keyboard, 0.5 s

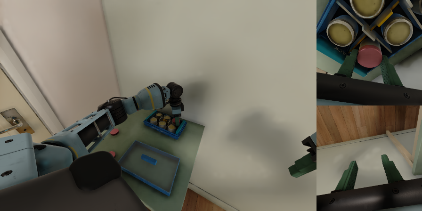R 349 260 114, 6 99 13, -89 0 46, 50. L 115 426 506, 16 99 1, 3 -1 100, 47. Base. Head 41 32. Camera 802, 0 53 85, 100 0 0

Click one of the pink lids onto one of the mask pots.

L> a1 r28 x10
